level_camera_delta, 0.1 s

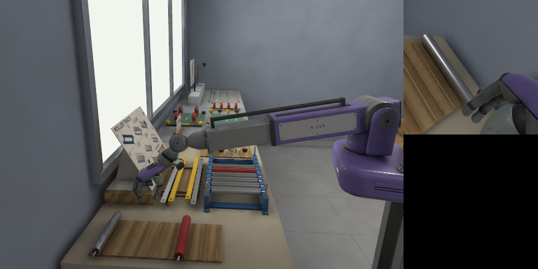R -193 543 990, -7 100 1, -95 -7 -32, 36, tips 15 22 122, 24 73 123, 7 73 123, -8 31 78, -18 32 70. Base. Camera 633, 0 29 96, 100 -1 0

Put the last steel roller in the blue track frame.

R453502453499517502501t500501500i500499500m500500500r500500500l500500500 B500500500
